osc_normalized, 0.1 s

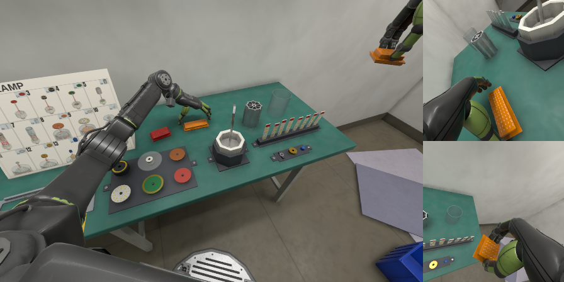R 578 -303 373, 0 1 -100, 99 -16 0, 39, tips 15 20 124, 24 74 125, 6 74 125, -10 43 56, -22 41 51. L 624 205 29, 0 -1 -100, -48 87 -1, 96, tips 15 19 118, 21 -113 119, 4 -115 120, -12 -114 117, -28 -110 98. Base. Head 12 48. Camera 101 16 509, 65 14 -75, 21 -98 0

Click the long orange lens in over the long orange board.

[0.000, 0.000, 0.000, 0.000, 0.000, 0.000, 0.50, 0.000, 0.000, 0.000, 0.000, 0.000, 0.000, 0.000, 0.000, 0.000, 0.000, 0.000, 0.000, 0.000, 0.000, 0.000, -0.006, -0.009, -0.025, 0.000, 0.000, 0.000, -1.00, 0.000, -0.043, 0.016, 0.000, 0.020, 0.009, 0.000, 0.018, 0.008, 0.000, 0.000, 0.000, 0.000, 0.000, 0.000, 0.000, 0.000, 0.000, 0.000, 0.000]
